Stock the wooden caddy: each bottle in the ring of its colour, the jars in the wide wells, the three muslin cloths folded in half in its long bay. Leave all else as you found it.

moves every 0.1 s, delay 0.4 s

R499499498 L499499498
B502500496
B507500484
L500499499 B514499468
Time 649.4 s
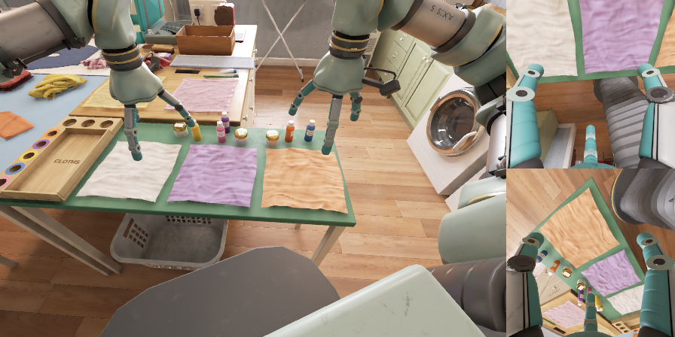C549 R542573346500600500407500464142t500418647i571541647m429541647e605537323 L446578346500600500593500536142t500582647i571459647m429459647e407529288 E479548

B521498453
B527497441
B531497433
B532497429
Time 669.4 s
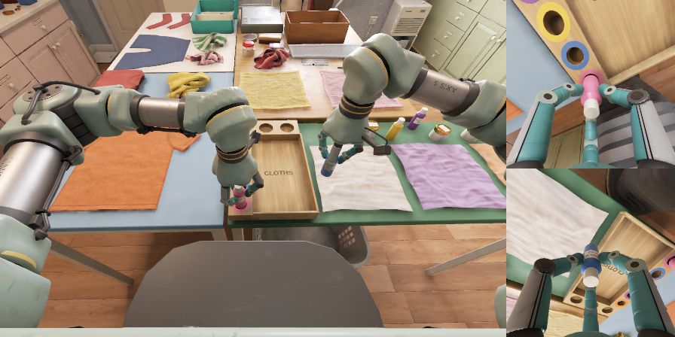C552 R552602336500600500400500499025t500480646i519511646m483510646e613556304 L494613318502600501600498501024t500521646i517490646m483491646e423556319 E500552

L499504499
hold
L499501499
hold
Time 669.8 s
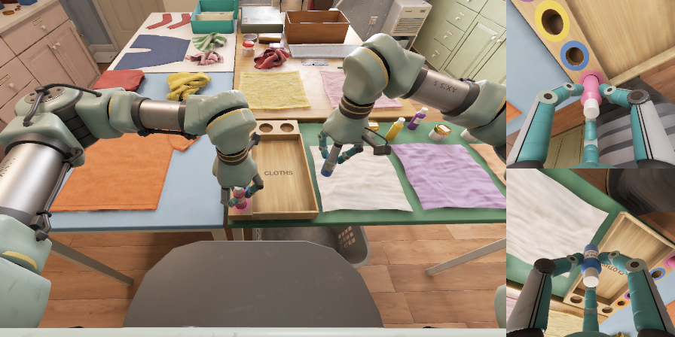C552 R552602336500600500400500499025t500480646i519511646m483510646e613556304 L494615318502600501600498501024t500521646i518491647m483491646e423557319 E500552

hold
hold
L500500498
L500502498
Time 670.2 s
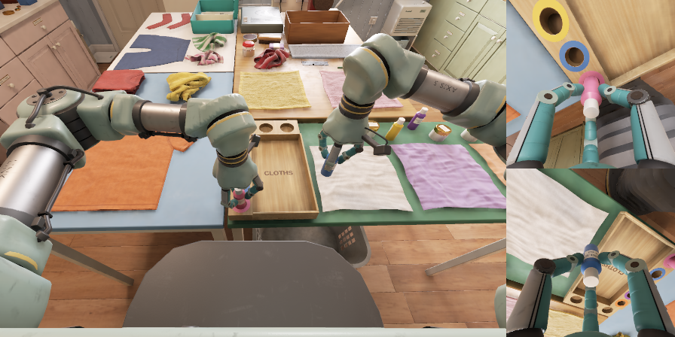C552 R552602336500600500400500499025t500480646i519511646m483510646e613556304 L494616318502600502600498501024t500521646i518491647m483491646e423558319 E500552

L500504498
L500506498
L500507499
L500508499
L500507499
L499507499
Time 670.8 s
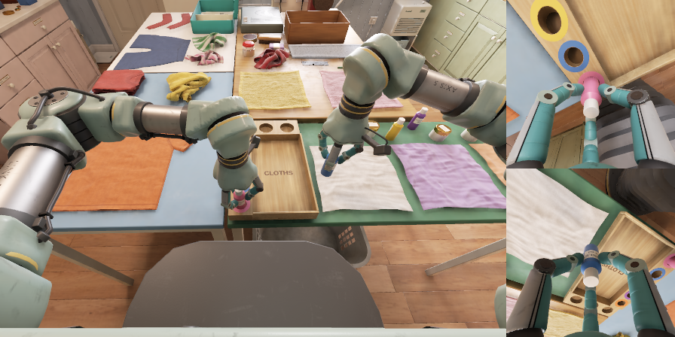C552 R552602336500600500400500499025t500480646i519511646m483510646e613556304 L494617318502600502600498501024t500521646i518491647m483491646e423559319 E500552

L499505499
L499504499
hold
hold
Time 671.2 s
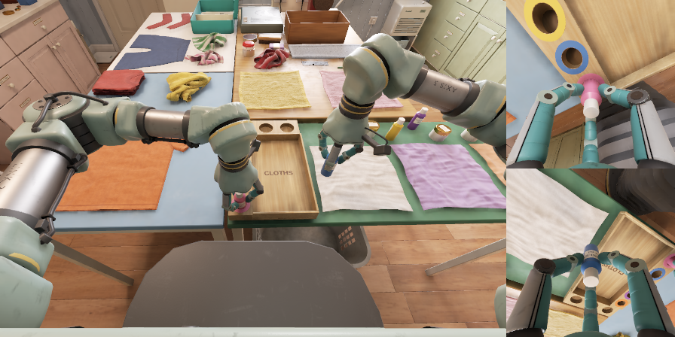C552 R552602336500600500400500499025t500480646i519511646m483510646e613556304 L494620318502600501600498501024t500521646i518491647m483491646e423561318 E500552

L499502498t500493497i492506496m507505497
L498501498t500499500i499500500m500500501
L498500498t500501500i501499500m499499500
Lt500502500i502499500m498499500
Lt500504500i503498500m497498500
Lt500508500i508495500m491495500
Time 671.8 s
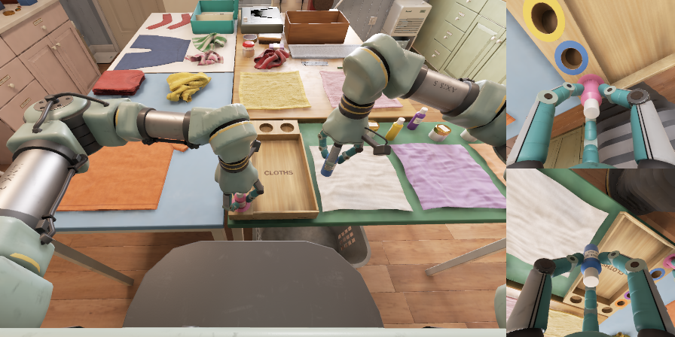C552 R552602336500600500400500499025t500480646i519511646m483510646e613556304 L494620318502600502600498501025t500522646i518491647m483491646e423561319 E500552

Lt500508500
Lt500504500
hold
Lm499499500
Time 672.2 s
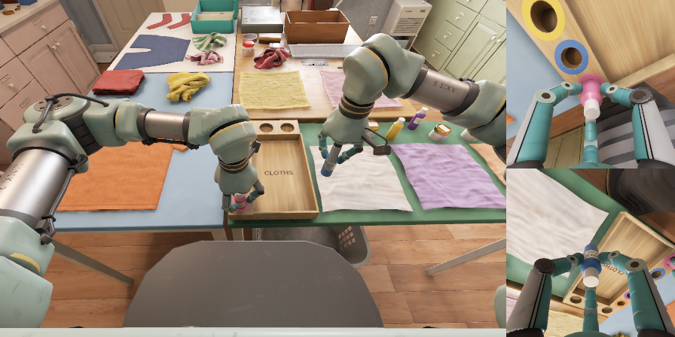C552 R552602336500600500400500499025t500480646i519511646m483510646e613556304 L494621318502600502600498501031t500526647i521489647m481489647e423561318 E500552

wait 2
L500491499
L500482499
L500467499
L499457500
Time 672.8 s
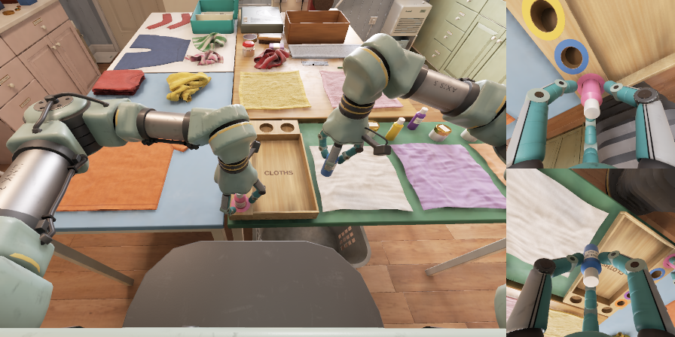C552 R552602336500600500400500499025t500480646i519511646m483510646e613556304 L494620318502600501600498501046t500531647i527485647m473485647e423561318 E500552

L495455505e498471501
L490460512e492474499
L482473524e484482495
L476483534e480485493
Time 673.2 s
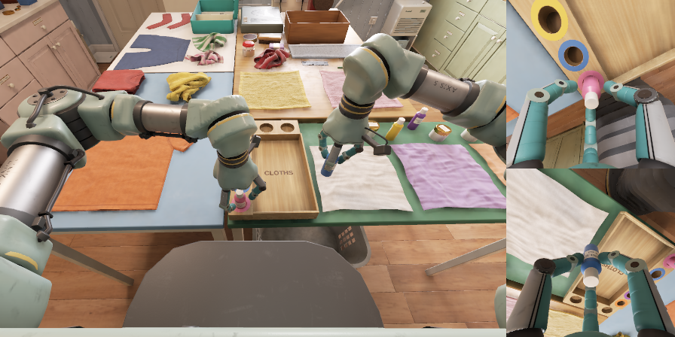C552 R552602336500600500400500499025t500480646i519511646m483510646e613556304 L494615318502600502600498501046t500531647i527485647m473485647e423558319 E500552

L471493541e478491492
R498499499 L469497544500500501500e479492492
R493499498 L468497545e483493493
R485499498 L468497545500500501500e486493494
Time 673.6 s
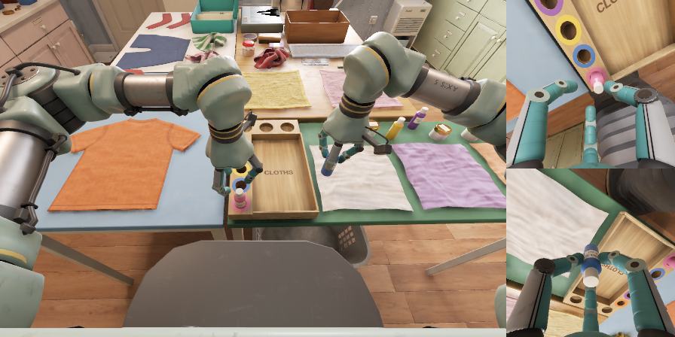C552 R552602336500600500400500499025t500480646i519511646m483510646e613556304 L491603323502600502600498501046t500531647i527485647m473485647e420549318 E500552

R472499497 L468497546e489494495
R461499497 L468498546e493496497
R453500496t501510496m509494495 L468499545
R451500496 L468498545500500501500
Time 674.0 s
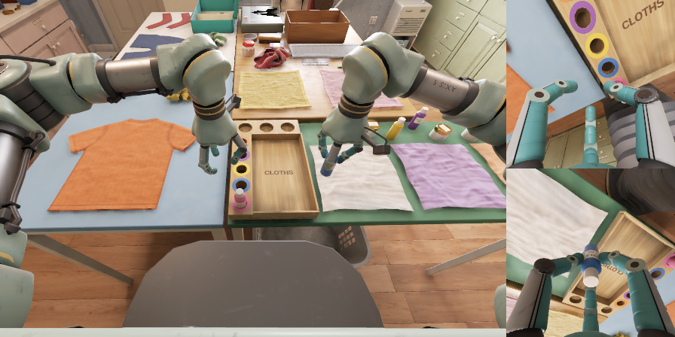C552 R551602336500600500400500499025t500480646i519511646m483510646e613555304 L481601337501600501600499501046t500531647i527485647m473485647e414546316 E500552

R450500495 L468498545
R450500495 L469497545
R450499495 L471497542
R451500495 L475497537
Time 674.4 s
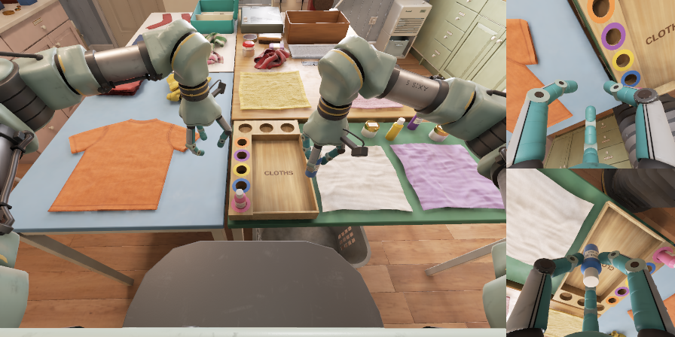C552 R540603335500600500400500499025t500480646i519511646m483510646e605557309 L471602351501600500600499501046t500531647i527485647m473485647e411545314 E500552

R451500495 L480498529
R451500496500500500500 L485498520
R450499496 L491498511
R451500496
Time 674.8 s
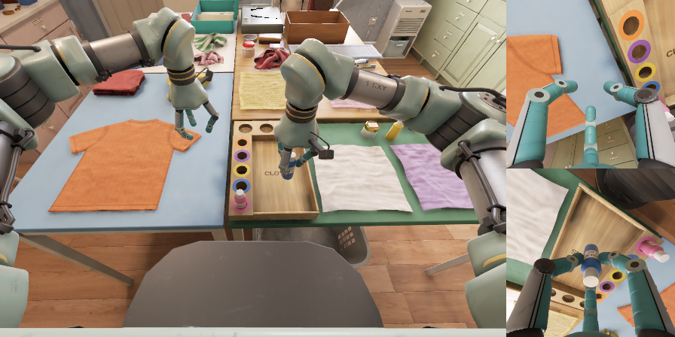C552 R524603334500600500400500499025t500480646i519511646m483510646e592558316 L462602366500600500600500501046t500531647i527485647m473485647e412543315 E500552

R453502496 L499498501
R457505496
R469513496
R481521497
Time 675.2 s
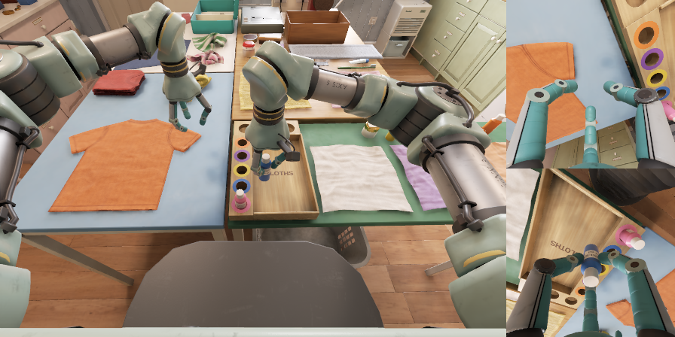C552 R508604333501600500400501499025t500480646i519511646m483510646e578558320 L457602372500600500600500501046t500531647i527485647m473485647e414542315 E500552

R492522498
R498519499
hold
hold
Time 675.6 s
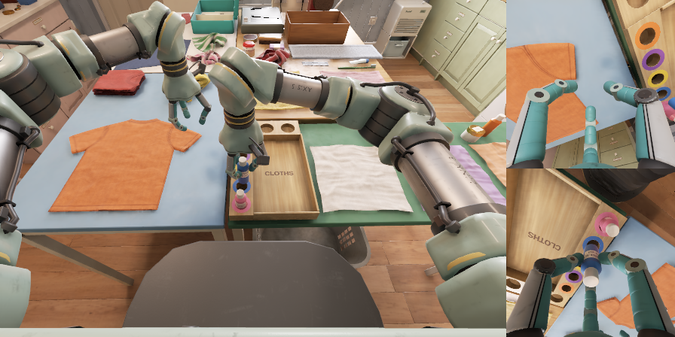C552 R496607332501600500400501499025t500480646i519511646m483510646e564559322 L457602373500600500600500501046t500531647i527485647m473485647e415542315 E500552

R501501499
hold
hold
hold
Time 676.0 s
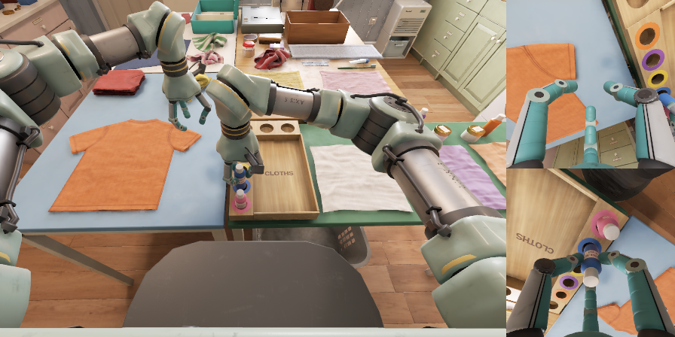C552 R494613332500600500400500499025t500480646i519511646m483510646e562564322 L457602373500600500600500501046t500531647i527485647m473485647e414542315 E500552

hold
hold
R502498499500500499500 L502498498
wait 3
R501499499
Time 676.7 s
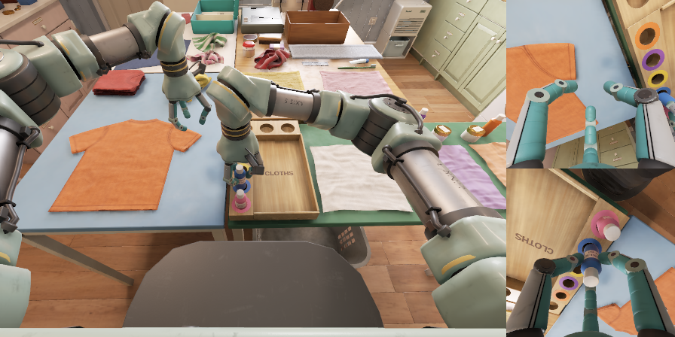C552 R494613332500600500400500499025t500480646i519511646m483510646e563564322 L457602373500600500600500501046t500531647i527485647m473485647e415542315 E500552

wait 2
R501499500
R501499501 L501499499
R501500501
R501501500
R501503499
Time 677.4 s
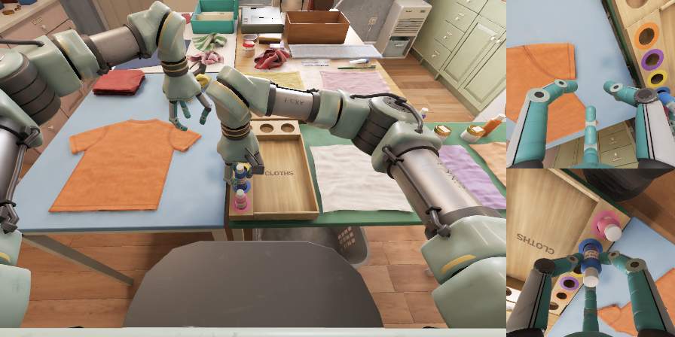C552 R494613332501600500400501499025t500480646i519511646m483510646e562564322 L457602373500600500600500501046t500531647i527485647m473485647e415542316 E500552

R501504499
R501504499
R501504499
R501503499
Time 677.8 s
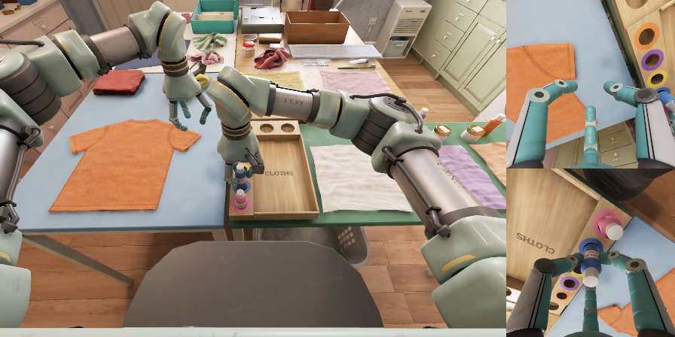C552 R494613333501600500400501499025t500480646i519511646m483510646e562564322 L457602373500600500600500501046t500531647i527485647m473485647e415542316 E500552

hold
hold
hold
hold
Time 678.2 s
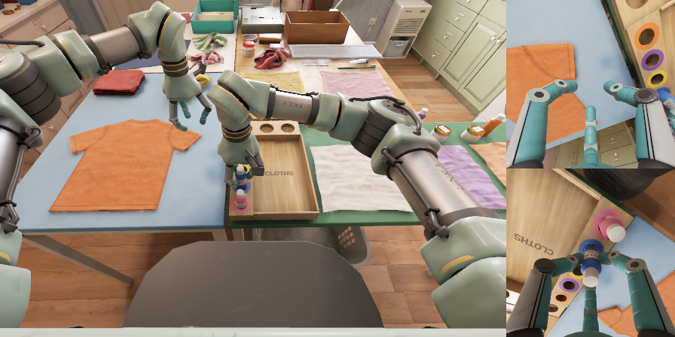C552 R495615333501600500400501499025t500480646i519511646m483510646e562565321 L457602373500600500600500501046t500531647i527485647m473485647e415542316 E500552

R501500499
R501502499
R501505499
R501507499
R501507498
R501507498
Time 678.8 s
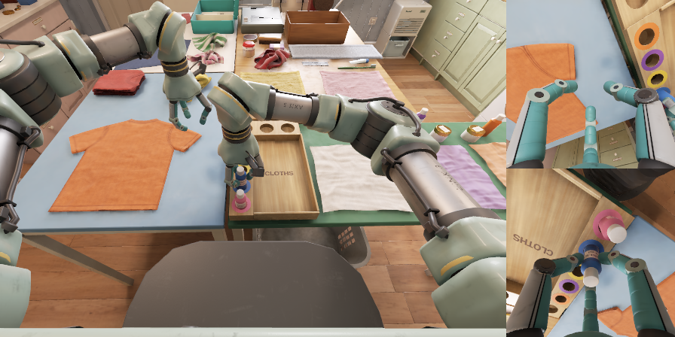C552 R495616333501600500400501499025t500480646i519511646m483510646e563566321 L457602373500600500600500501046t500531647i527485647m473485647e415542316 E500552

R501506499
R501504499
hold
hold
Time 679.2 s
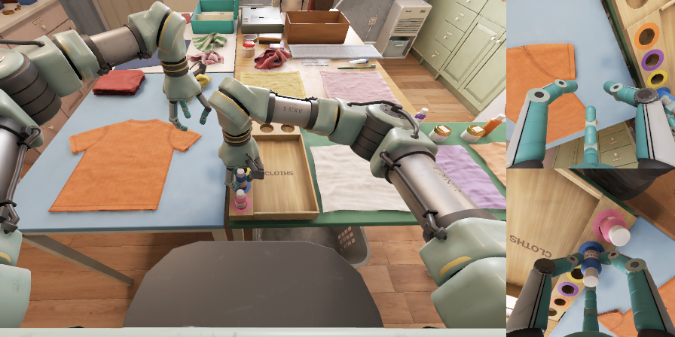C552 R495618333501600500400501499025t500480646i519511646m483510646e563567321 L457602373500600500600500501046t500531647i527485647m473485647e415542316 E500552

hold
R500499499t501508497i491494496m506496497
Rt500503499i497498499m502499499
Rt500499500i501500500m499500500
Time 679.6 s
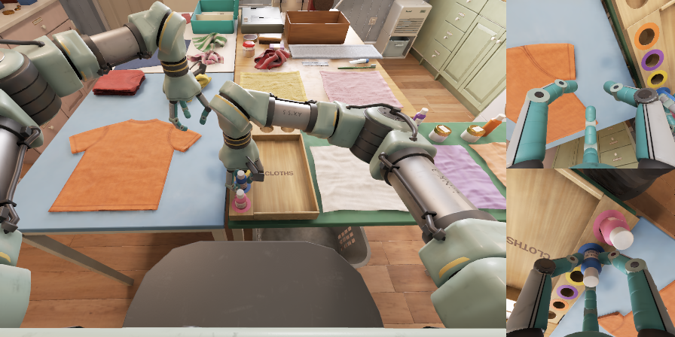C552 R495620333501600500400501499025t500480646i519511646m483510646e563569321 L457602373500600500600500501046t500531647i527485647m473485647e415542316 E500552

Rt500498500i502501500m498501500
Rt500497500i503501500m497501500
Rt500496500i504502500m497502500
Rt500492500i506503500m494504500
Ri504503500
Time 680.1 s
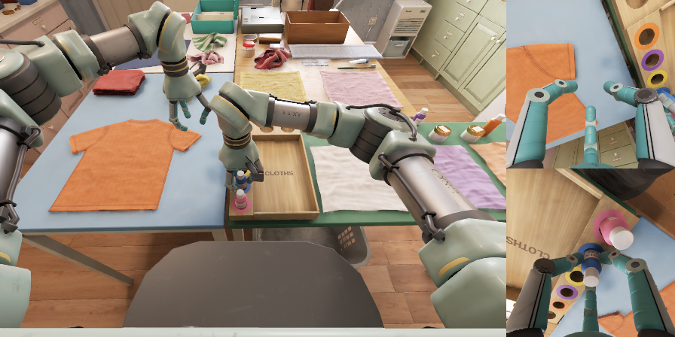C552 R494620333501600500400501499028t500479647i520512647m481510646e563569321 L457602373500600500600500501046t500531647i527485647m473485647e415542316 E500552

hold
Rm498501500
hold
hold
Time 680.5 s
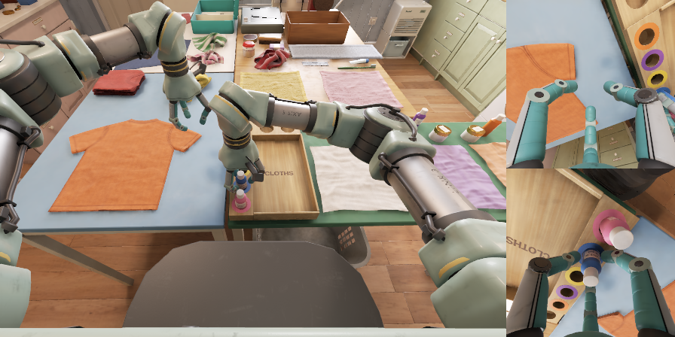C552 R494620333501600500400501499039t500473647i524514647m477513646e563569321 L457602373500600500600500501046t500531647i527485647m473485647e415542316 E500552

R501491499
R501481499
R501466499
R502456499e501475504 L501498498
R507454503
R513460510
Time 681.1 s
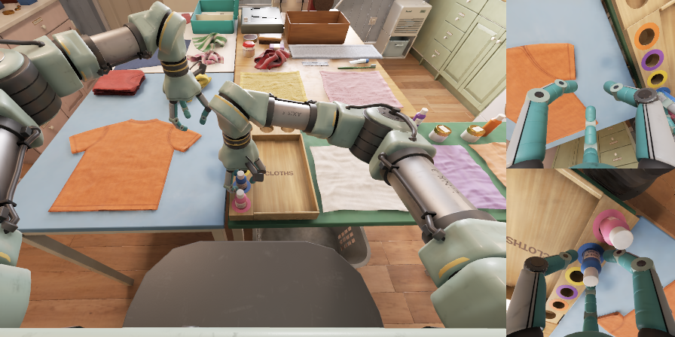C552 R494620333501600500400501499044t500470647i526515647m474515646e562569321 L457602373500600500600500501046t500531647i527485647m473485647e415542316 E500552

R524473520
R533484528500500501500
R540493534
R543497536
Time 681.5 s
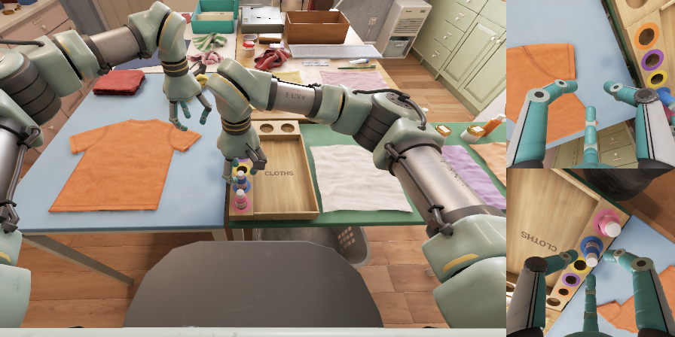C552 R495608333501600500400501499044t500470647i526515647m474515646e563561322 L457602373500600500600500501046t500531647i527485647m473485647e415542316 E500552

R544499537
R544499537
R543499537
R543499537
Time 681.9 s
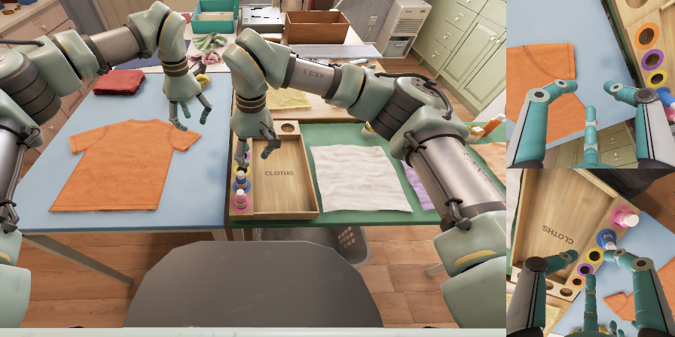C552 R503602341501600500400501499044t500470647i526515647m474515646e570555322 L457602373500600501600500501046t500531647i527485647m473485647e415542316 E500552

R543499538
R543499537
R543498538501500501500
R543498537
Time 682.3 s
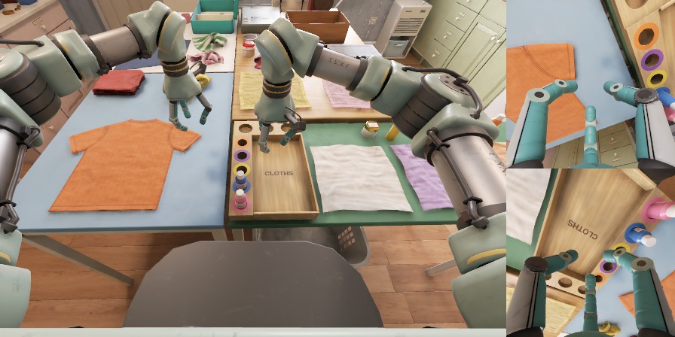C552 R517602353500600500400500499044t500470647i526515647m474515646e578553320 L457602373500600501600500501046t500531647i527485647m473485647e415542315 E500552

R540498534
R536499530
R528499523
R520499517
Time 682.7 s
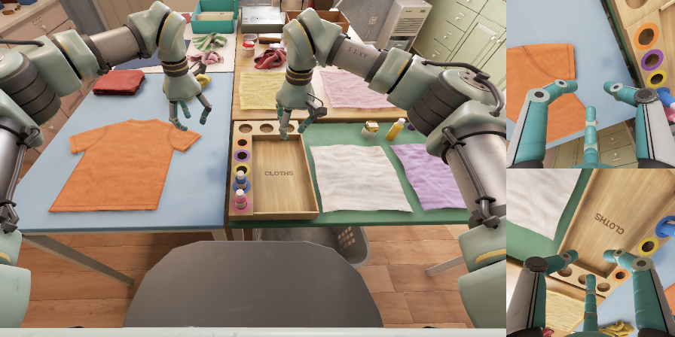C552 R530602365500600500400500499044t500470647i526515647m474515646e583551319 L457602373500600501600500501046t500531647i527485647m473485647e414542315 E500552

R512498509
hold
hold
hold
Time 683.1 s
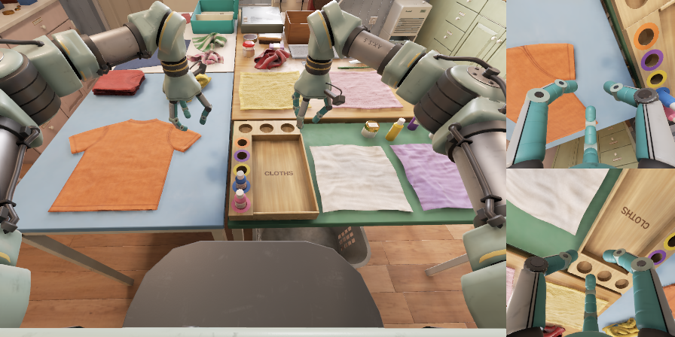C552 R542602376499600500400499499044t500470647i526515647m474515646e584549319 L457601372500600501600500501046t500531647i527485647m473485647e414542315 E500552

hold
hold
hold
R499499498
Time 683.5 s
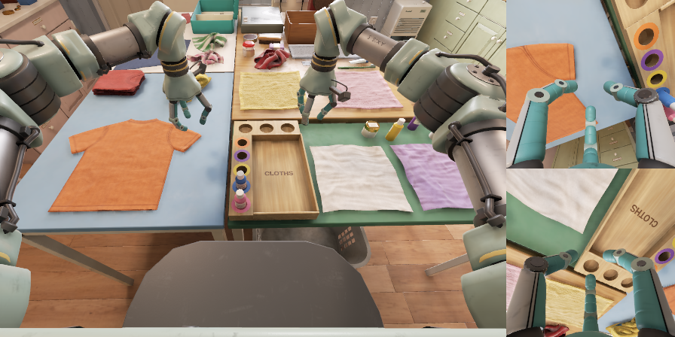C552 R545602379499600500400499499044t500470647i526515647m474515646e584549319 L457601372500600501600500501046t500531647i527485647m473485647e414542315 E500552

R498499498
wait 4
B500498500
B501494500
B501487500
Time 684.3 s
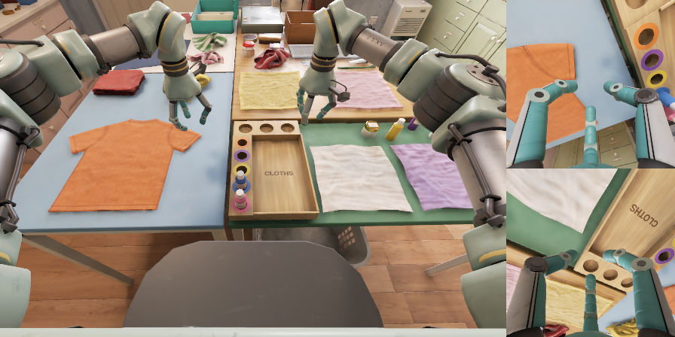C552 R544602379500600500400500499044t500470647i526515647m474515646e583549319 L457601372500600500600500501046t500531647i527485647m473485647e414542315 E500552

B502480500
B503473500
B504467500
B504461501
B504455501
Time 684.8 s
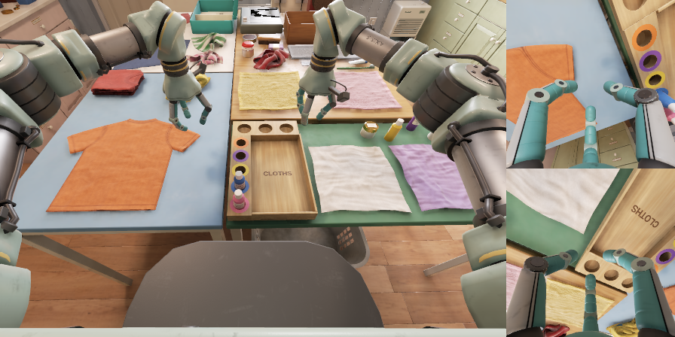C552 R545602379500600500400500499044t500470647i526515647m474515646e585549319 L458602373501600501600499501046t500531647i527485647m473485647e416542316 E500552

B505450501
B506445500
B506441500
B507437500
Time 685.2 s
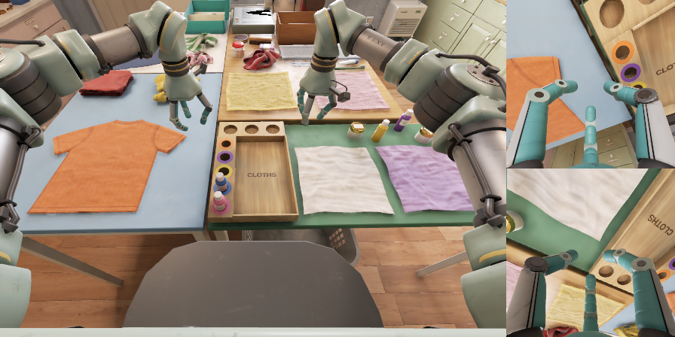C552 R545602379500600500400500499044t500470647i526515647m474515646e584549319 L458602373500600500600500501046t500531647i527485647m473485647e415542316 E500552

B507433501
B507431501
B507429501
B508428501
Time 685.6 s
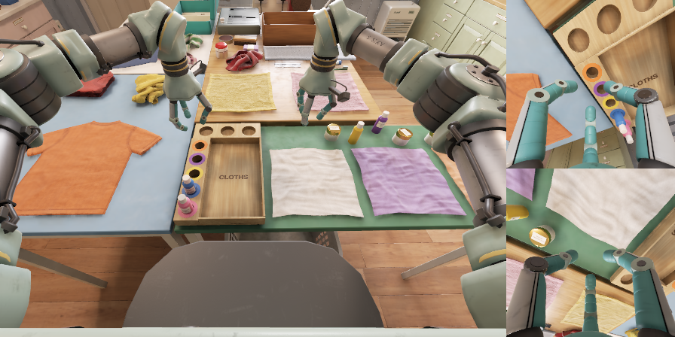C552 R545602379500600500400500499044t500470647i526515647m474515646e584549319 L458602373500600501600500501046t500531647i527485647m473485647e415542316 E500552

B508427501
B508427500
B507428500
B507429501
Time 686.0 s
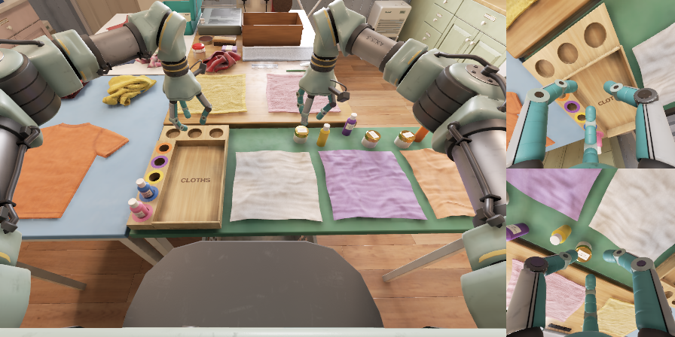C552 R544602379500600500400500499044t500470647i526515647m474515646e583549319 L457602372500600500600500501046t500531647i527485647m473485647e414542315 E500552

B507431501
B507434501
B507437500
B506441500
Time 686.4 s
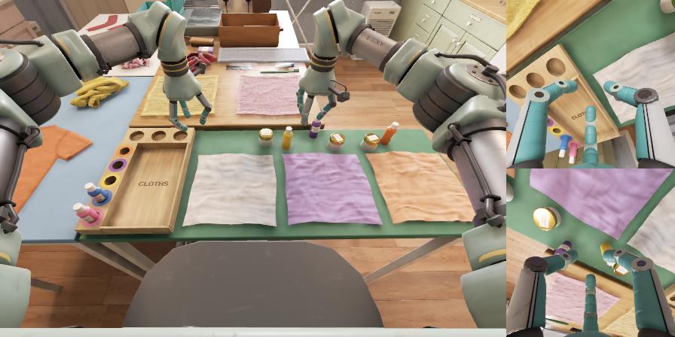C552 R544602379499600500400499499044t500470647i526515647m474515646e583549319 L457602372500600500600500501046t500531647i527485647m473485647e414542315 E500552

B506445501
B505450501
B505455500
B504462500
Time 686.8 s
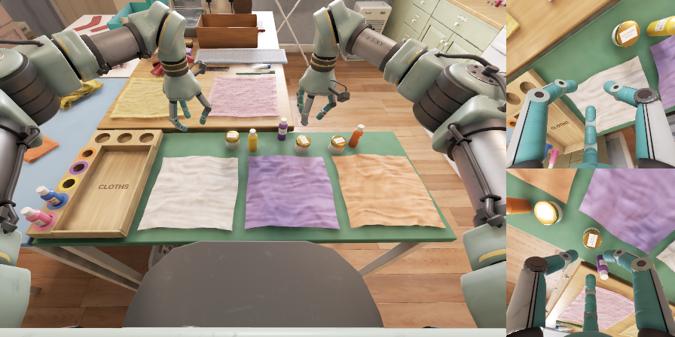C552 R544602379499600500400499499044t500470647i526515647m474515646e583549319 L457601372500600501600500501046t500531647i527485647m473485647e414542315 E500552

B503468501
B502474501
B502480500
B502487500
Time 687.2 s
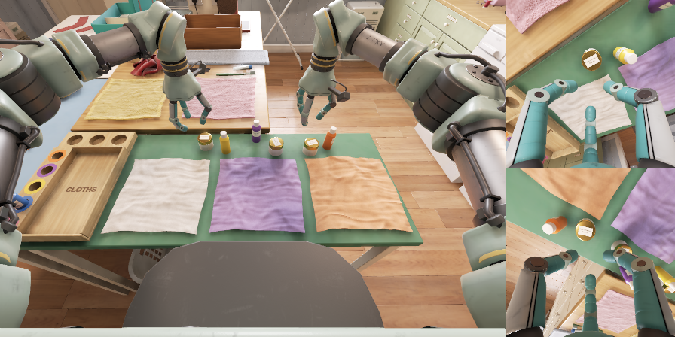C552 R544602379499600500400499499044t500470647i526515647m474515646e583549319 L457601372500600500600500501046t500531647i527485647m473485647e414542315 E500552

hold
hold
hold
hold
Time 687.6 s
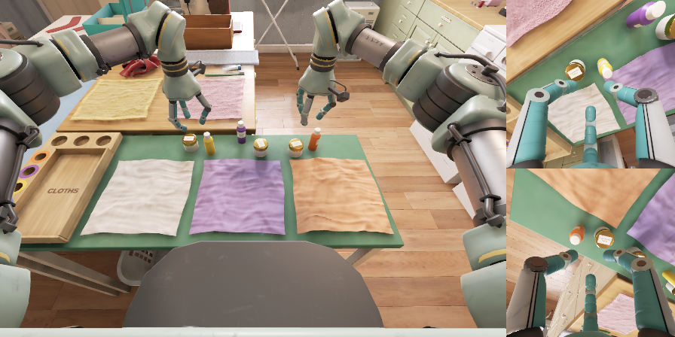C552 R544602379499600500400499499044t500470647i526515647m474515646e583549319 L457601372500600501600500501046t500531647i527485647m473485647e413542315 E500552

hold
hold
hold
hold
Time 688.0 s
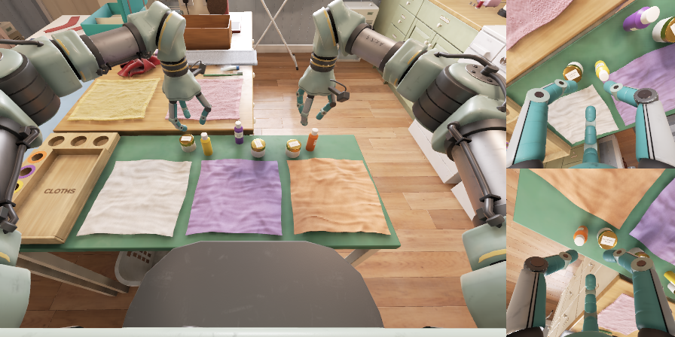C552 R544602379500600500400500499044t500470647i526515647m474515646e583549319 L457602372500600500600500501046t500531647i527485647m473485647e414542315 E500552

hold
R503501497 L503502498
R508505497 L508505498
R516510496500501500500 L515511497
